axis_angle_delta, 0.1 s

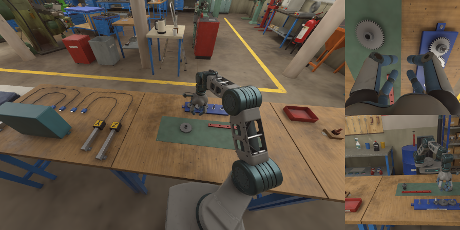R 631 40 81, 1 -2 -100, 68 -73 2, 39, tips 0 -29 158, 29 0 158, 0 29 157, -30 0 158. Base. Camera 19 169 696, 67 5 -74, 7 -100 0

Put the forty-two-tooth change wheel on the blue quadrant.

position: -4.3 3.3 -0.9; rotation: 0.74 -0.02 -0.68 0.7; gripper: 3.9; thumb: 0.0 0.0 0.0; index: 0.0 0.0 0.0; middle: 0.0 0.0 0.0; ring: 0.0 0.0 0.0
base: 0.0 0.0 0.0
